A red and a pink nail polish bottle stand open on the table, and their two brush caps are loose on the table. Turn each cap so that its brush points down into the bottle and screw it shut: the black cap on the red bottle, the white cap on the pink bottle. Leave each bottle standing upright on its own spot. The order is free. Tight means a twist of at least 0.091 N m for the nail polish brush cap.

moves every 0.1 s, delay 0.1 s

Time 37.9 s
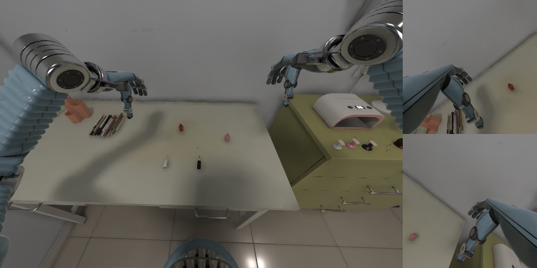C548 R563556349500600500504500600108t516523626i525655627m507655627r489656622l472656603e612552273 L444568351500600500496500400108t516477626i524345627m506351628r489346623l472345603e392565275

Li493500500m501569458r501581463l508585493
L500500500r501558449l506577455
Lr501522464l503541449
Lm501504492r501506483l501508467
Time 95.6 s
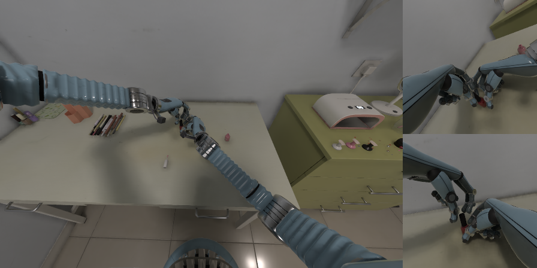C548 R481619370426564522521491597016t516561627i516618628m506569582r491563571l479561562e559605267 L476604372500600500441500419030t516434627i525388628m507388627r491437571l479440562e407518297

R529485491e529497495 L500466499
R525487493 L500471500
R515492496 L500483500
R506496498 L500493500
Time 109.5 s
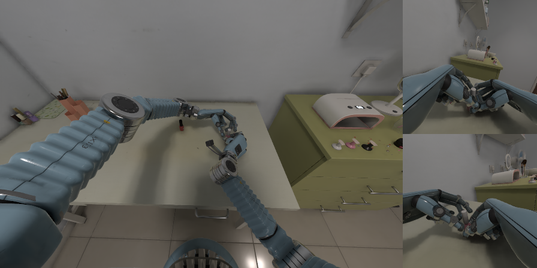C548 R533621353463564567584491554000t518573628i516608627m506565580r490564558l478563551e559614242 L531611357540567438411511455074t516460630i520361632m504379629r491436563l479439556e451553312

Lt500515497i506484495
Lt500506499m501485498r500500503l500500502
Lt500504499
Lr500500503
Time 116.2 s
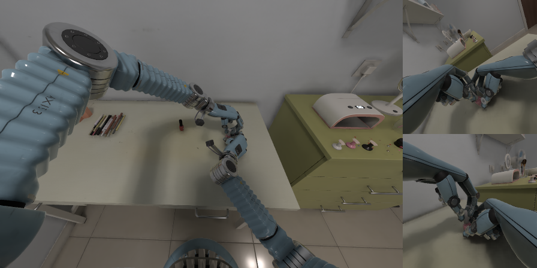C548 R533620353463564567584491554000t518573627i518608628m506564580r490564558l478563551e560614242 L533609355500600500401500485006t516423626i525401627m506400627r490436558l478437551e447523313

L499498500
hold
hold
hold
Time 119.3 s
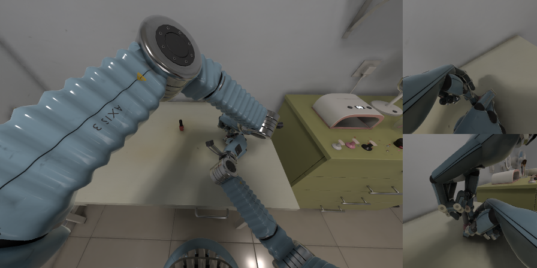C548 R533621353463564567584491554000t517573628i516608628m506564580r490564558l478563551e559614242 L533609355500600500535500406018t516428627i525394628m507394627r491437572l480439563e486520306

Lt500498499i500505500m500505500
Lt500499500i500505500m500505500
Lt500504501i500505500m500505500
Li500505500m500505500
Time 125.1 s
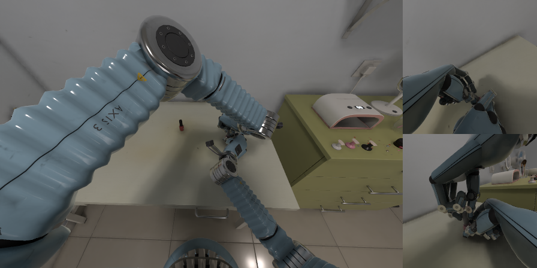C548 R533621353463564567584491554000t518573628i516607628m506564580r490564558l478563551e559614242 L533609355500600500536500407008t516426627i526402627m507401627r490437571l479440562e486520306

L500500500500503500500r500500496l501500496
L500499501500520500500r500500496l501500496
L500499501500537500500m499506498r500500496e466477508
R499501500 L500500500499545499500i498506498r500500496l501500497
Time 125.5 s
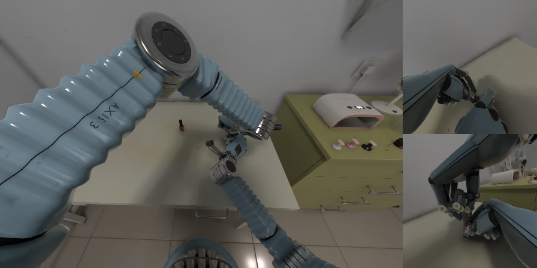C548 R533621353463564568584491554000t518573628i516608628m506564580r490564558l478563551e559614242 L533609356500600500516500401007t516425626i526402627m507401627r491438565l479439557e478515308

L500500499499547499500t501490496m499507497r500500496l500500497
L500499499499548499500t501488496i498507498m500508498l500500497e448491506
L500499499500548499500r499499497l500499497
L501499498500548499500m500508497
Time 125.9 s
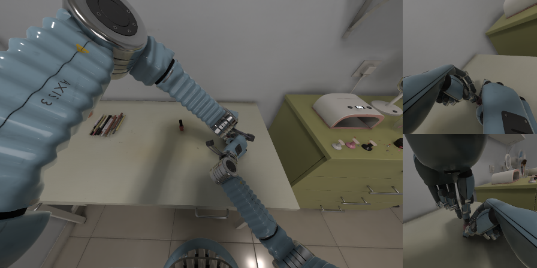C548 R533621353463564567584491554000t518573628i516608628m506564580r490564558l478563551e560614242 L533610356500600500448500415006t516424626i525402627m507401627r491438561l479439553e458512312

L500499499499547499500r499498498l500499498
L500499500499547499500
L499499499500544499500
L498499499500527499500r500498499
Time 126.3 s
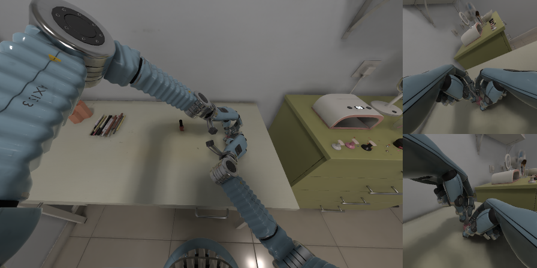C548 R533621353463564567584491554000t518573628i516608628m506564580r490564558l478563551e560614242 L533610356499600500405499469006t516424627i525402627m507401627r490437558l478438551e448521313

L498499500499509499500
L500499499499501500500
hold
Lt500491497i499506499m499507498
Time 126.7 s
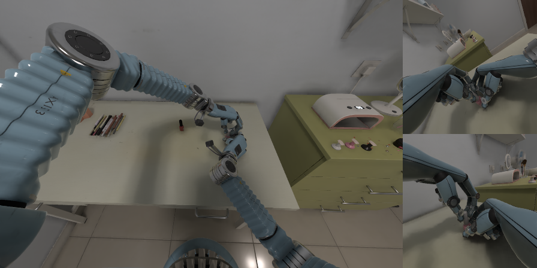C548 R533621353463564567584491554000t518573628i516607628m506564580r490564558l478563551e559614242 L533610355500600500401500485006t516424627i525402627m507401627r491435558l478438551e448523313

Lt500497499i500502499m500502499
L500499500500499500500t500501500i500499500m500499500
L500499500500497500500t500503500i500497500m500497500
L500499500500493500500t500505501i500495500m500495500
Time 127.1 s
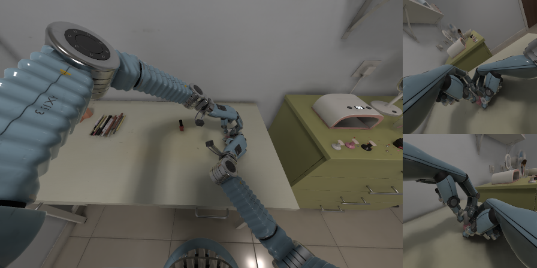C548 R533621353463564567584491554000t518573628i516607628m506564580r490564558l478563551e559614242 L533610355500600500401500483010t516426627i526400628m507400627r491435558l478438551e448522313

L501499500500478500500t500509499i500489500m500488500r500503504l501501505
L501500500500463500500t501506499i500491500m500491500r500503506l501501504
L500500500500455500500t500501499i500495500m500495500r500501509l501501508
L499500500500454500500t499503501r500500507e532481497
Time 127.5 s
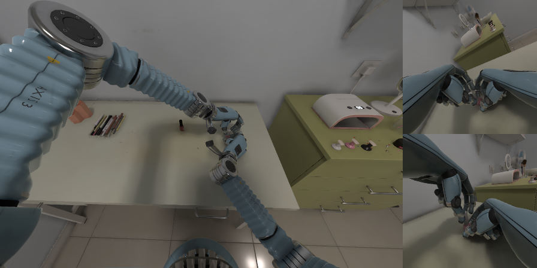C548 R533621354464564568584491554000t518573628i516607628m506564580r490564558l478563551e560614242 L534610356501600500420501439026t516432626i526390628m507390627r491438564l479439556e450515312

L499500500500454501500t500498501r500500504l501499504
L499500500500454501500t500500499r500500503l501500502
L499501500500454502500t501497498r500500503l501500502e553501493
L499500500500453502500
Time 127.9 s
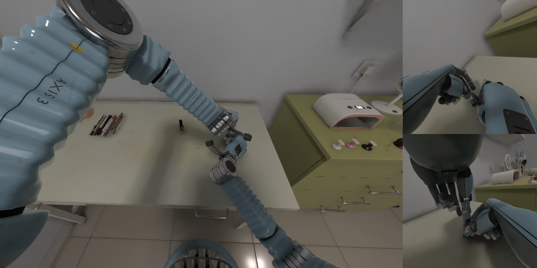C548 R533620353464564568584491554000t518573628i516608628m506564580r490564558l478563551e560614242 L533609356501600500477500403027t516433627i526390628m507390627r491438569l479439561e469512310

L500500500500453501500r500499502l501500501e552515489
L500500499500457501500
L501500498500474501500
L501501498500491501500
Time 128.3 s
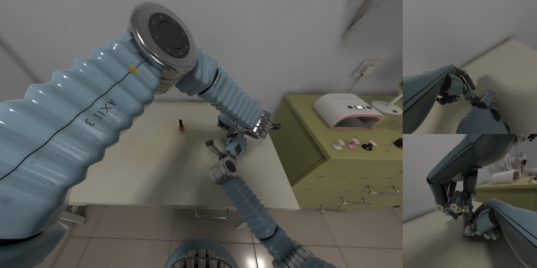C548 R533620353463564568584491554000t518573628i516607628m506564580r490564558l478563551e559614242 L533609355501600500534499406026t516432627i526390628m507390627r491437571l480439562e486519306

hold
hold
Lt500498502i500505500m500505500
Lt500494500
Lt500495499i500506500m500505500
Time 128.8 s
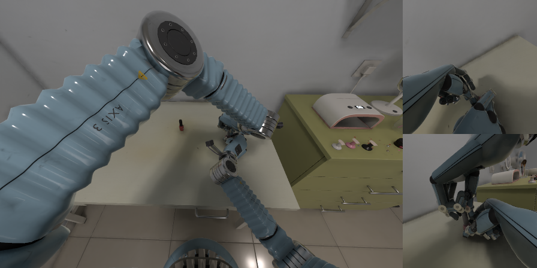C548 R533620353463564568584491554000t518573628i516608628m506564580r490564558l478563551e559614242 L533609355500600500535500406021t516430628i526393628m507392627r491437571l480439562e487519306

Li500506500m500505500
Li500506500m500505500
Lt500502502i500506500m500505500
Lt500504501i500506500m500505500
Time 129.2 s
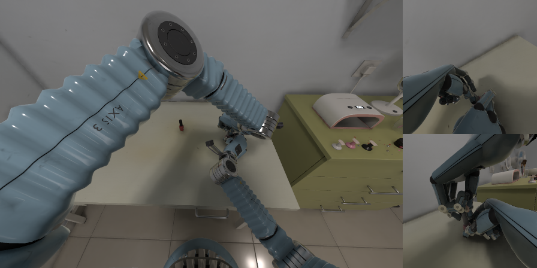C548 R533620353463564568584491554000t518573628i516608628m506564580r490564558l478563551e559614242 L533609355500600500535500406010t516426627i526400628m507399627r491437571l480439562e487519306

Li499501500m500505500
Lt500502500m500505500
L500500499t500499499i499503499m500501499
Lt500494499i499506499m500502499r499500497l500500498
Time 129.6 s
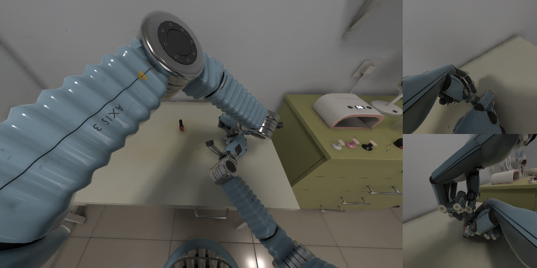C548 R533620353463564568584491554000t518573628i516608628m506564580r490564558l478563551e559614242 L533609355500600500535500406011t516430628i525402628m507403628r491437571l480439562e487519306

Lt500491498i499508498m499504498r499501496l501500496
L500500500500503500500
L500500500500519500500t501492498m500505498r500500496l501500496
L499500500500537500500t501491498i498507498m500506498r500500496l501500497e457487513
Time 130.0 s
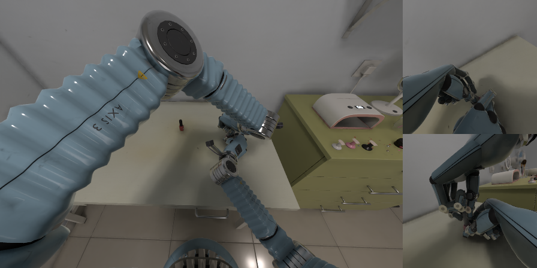C548 R533620353463564568584491554000t518573628i516608628m506564580r490564558l478563551e559614242 L533609355500600500530500405007t516427628i526404628m506403627r490438567l480439559e483517307

L499499500500546500500t501493498i498506498m500505498r500500496l500500497
L500499499499547499500t501491497i498507498r500500496l500500497
L501499499499547499500t501490496i498508497m500506497r500500496l500500497e447493506
L500499499500548499500l501499497
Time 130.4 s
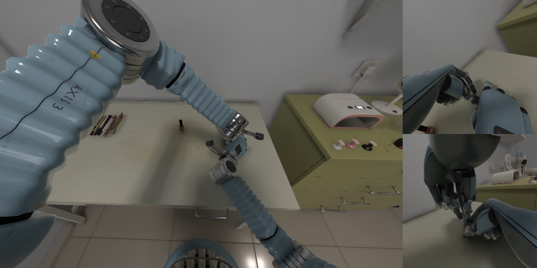C548 R533620353463564568584491554000t518573628i516608628m506564580r490564558l478563551e559614242 L533609356500600500465500406007t516427628i525404628m507403627r491438562l479439555e461513312

L500499499500548499500r499499497l500499497
L500499499500548499500
L500498499499548499500
L499498499499544499500r500498499e493525504
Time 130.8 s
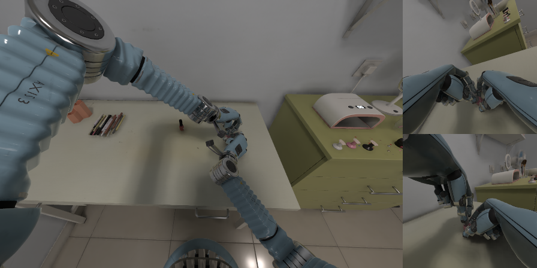C548 R533620353463564567584491554000t518573628i516607628m506564580r490564558l478563551e560614242 L534609355499600500412500453007t516427627i525404627m507403627r490438559l478438552e449517312

L498499499500527499500
L497499500500509500500
hold
hold
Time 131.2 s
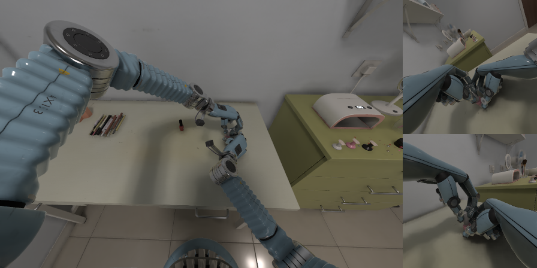C548 R533620353463564567584491554000t518572628i516607628m506564580r490564558l478563551e559614242 L533609355500600500401500485007t516427627i525404627m507403627r491436558l478438551e448523313

L500500500500500500500
hold
hold
hold
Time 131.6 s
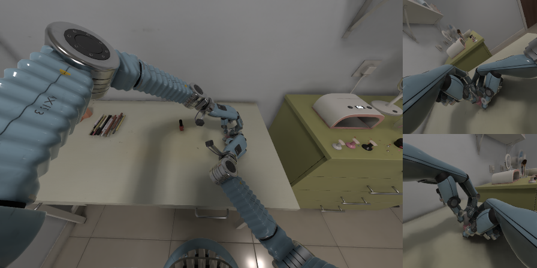C548 R533620353463564567584491554000t518572628i516607628m506564580r490564558l478563551e559614242 L533610355500600500401500485007t516427627i525404627m507403627r491436558l478438551e448523313

L499499499t500492498i499507498r499499499
L499498499499499500500t500497499i499503499m500502499
L499498500499497500500t500501500i500499500m500499500r500501500
L500499500500493500500t500503499i500497500m500497500r501501501
L501499500500478500500t500504501i500496500m500495500
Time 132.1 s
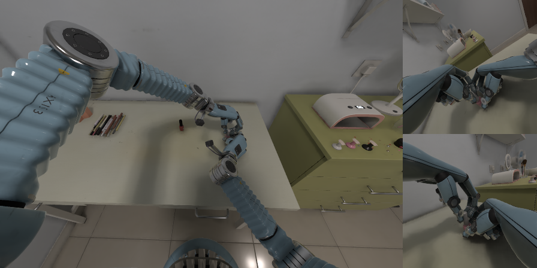C548 R533620353463564567584491554000t518572628i516607628m506564580r490564558l478563551e559614242 L533609355500600500402500482009t516428627i526402628m507402627r490436558l478438551e448522313

L501499500500462500500t500508500i500487500m500487500r501502503l500502503
L500499500500455500500t500505500m500489500r500501508l501503505
L499500500500453501500t499505500i500492500m500494500l501501507
L498500501500453501500t500499500i500499500r499500505e542485496
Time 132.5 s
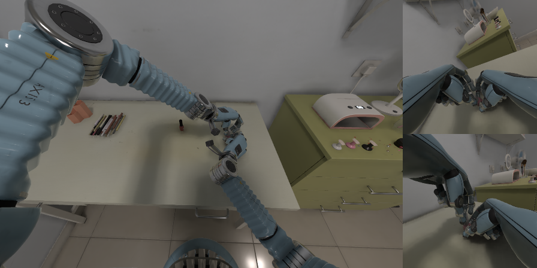C548 R533620353463564568584491554000t518573628i516607628m506564580r490564558l478563551e559614242 L534609355501600499425500433028t516434627i526390628m507390627r491438564l479440555e454513312

L498500501500453502500r499500503l501500503
L498500501500454502500r499500503l501500502
L499500500501454502500t501497498r500500503l501500502e553508491
L499500499501453502500r500500503l501500502
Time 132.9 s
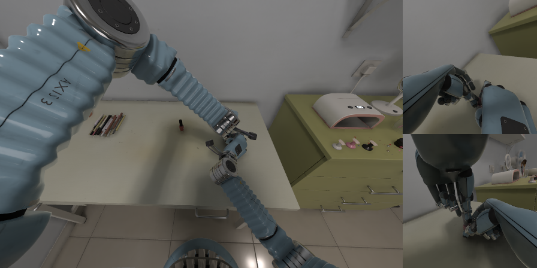C548 R533620353463564568584491554000t518573628i516607628m506564580r490564558l478563551e559614242 L533609356501600499485499401027t516434628i526390628m507390627r491438568l479440560e474513309

L500500498500457502500r500499502l501499502
L499501498500473501500r500499502
L499501498500490501500
hold
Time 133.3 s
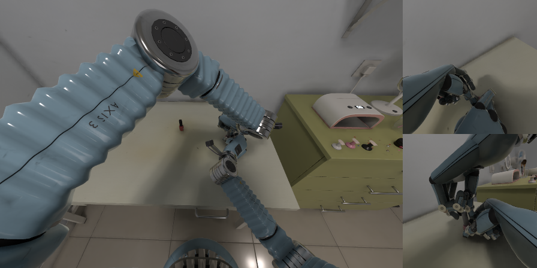C548 R533620353463564568584491554000t518573628i516607628m506564580r490564558l478563551e559614242 L533609355501600500535500406026t517432627i526391628m507390627r491437571l480439562e486520306

hold
hold
hold
L499499501
hold
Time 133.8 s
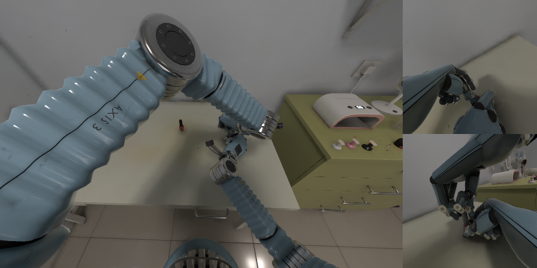C548 R533620353463564568584491554000t518573628i516607628m506564580r490564558l478563551e559614242 L533609355500600500535500406026t517432627i526391628m507390627r491437571l480439562e486520306

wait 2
Lt500495501i500506500m500505500
Lt500494500
Li500506500m500505500
Li500506500m500505500
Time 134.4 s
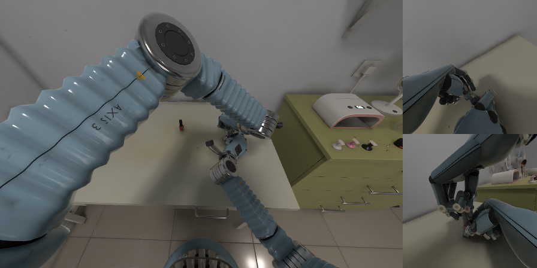C548 R533620353463564568584491554000t518573628i516607628m506564580r490564558l478563551e559614242 L533609355500600500535500406016t517427627i526396628m507394627r491437571l480439562e486520306

Lt499501501i500506500m500505500
Lt499504502i500506500m500505500
Li499501500m500505500
Lt500502500m500506500
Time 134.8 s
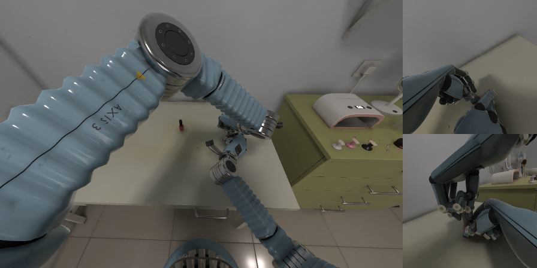C548 R533620353463564568584491554000t518573628i516607628m506564580r490564558l478563551e559614242 L533609355500600500535500406011t516429628i526402628m507400627r491437571l480439562e486520306

Lm500506500
Lt501483495i499506498m499503498r500500499l500500499
L500500500500508500500t501477493i499510497m499506497r500501496l501500496e495493501
L500500500500523500500
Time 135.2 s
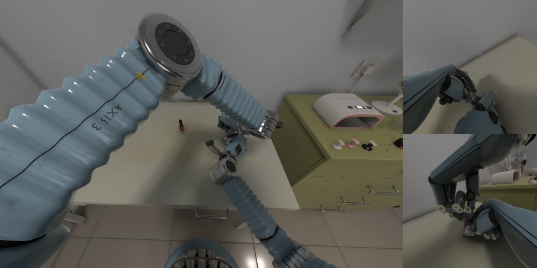C548 R533620353463564568584491554000t518573628i516607628m506564580r490564558l478563551e559614242 L533609355500600500534500406007t516426627i525402628m507403627r491437571l479439562e485518307

L500499500500533500500t502482493i498511496m499509496r500500496l501500496
L500499500500536499500t503481493i497512496m499510496r500500496l501500497e464482507
L500499500500536499500t503480492i496514495m499510496r499500496l501500497
L500499499499534500500t503480492i496516495r499500496l500500497
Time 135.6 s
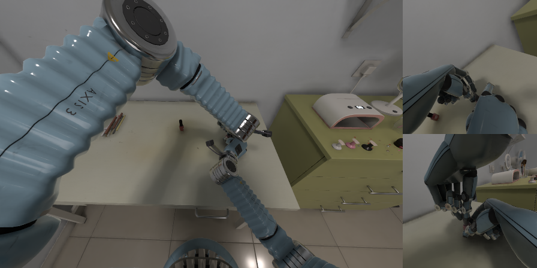C548 R533620353463564568584491554000t518573628i516608628m506564580r490564558l478563551e559614242 L533609356500600500486500401002t516422627i527400628m506406626r491438565l480439557e471512310

L500499500499533499500r499500496l500500497e464495504
L500499500500533499500r500500496l500500497
L500499499500532499500
L500499500500532499500t501481492i496517494m500504498r500499498l500499498
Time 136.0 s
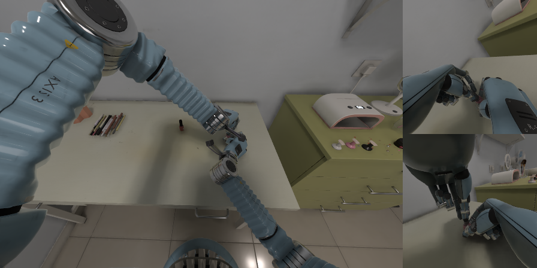C548 R533620353464564568584491554000t519573628i516608628m506564580r490564558l478563551e559614242 L533609355499600500441500420000t517421626i527400628m506408625r491438561l479439553e456512311

L500499501500533499500
L500499501500533499500i495517494m500504499r499498498l500499498
Rt498518493m501499496 L500499501500533500500
L500498500500533500500t499481492i495514496r499498499
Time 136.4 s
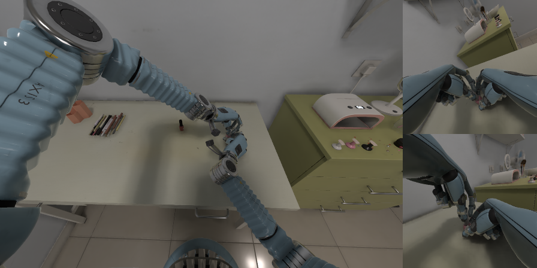C548 R533620353464564568584491554000t519573628i516608628m506564580r490564558l478563551e559614242 L533609355500600500410500457000t519420626i527399628m506409625r491437559l478438551e448518313

L500499500499525499500
L499499500499512499500i497517495m500502499r500499499
L500499500t498486494i497515495m500500499r500499499
Lt497486494
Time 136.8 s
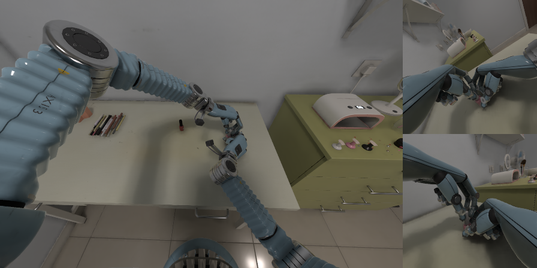C548 R533620353464564568584491554000t519573628i516608628m506564580r490564558l478563551e559614242 L533609355500600500401500485000t520419626i527398629m506410625r490436558l478438551e448523313

Lt497485493i496516495m500502499
Rt497518493m501499496 Lt498483492i496518494
hold
L501498499t497483492
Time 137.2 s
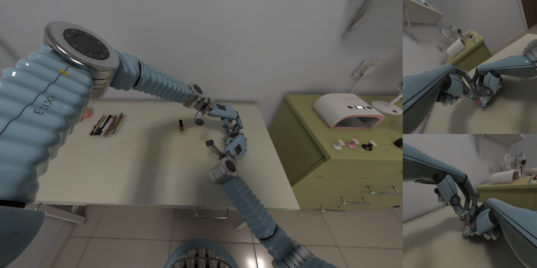C548 R533620353464564568584491554000t519573628i516608628m506564579r490564558l478563551e559614242 L533609355500600500401500485000t520418626i526397628m505410625r490435557l478438551e448523313

hold
L501498500
hold
hold
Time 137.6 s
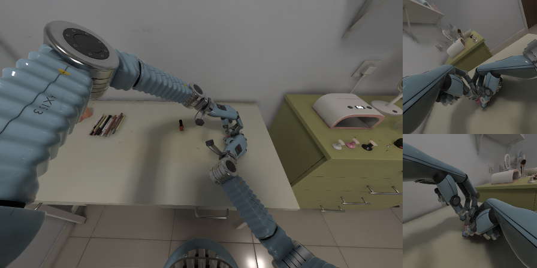C548 R533620353464564568584491554000t519573628i516608628m506564579r490564558l478563551e559614242 L533609355500600500401500484000t519418626i526397628m505410625r490435557l478438551e448523313

R500500500500500500500
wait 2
Rt496518493
Rt496515494i503482496m501499497 Lt497486494i497515496
Rt498506498i501492499m500499498 Lt499494498i499507499m500501500
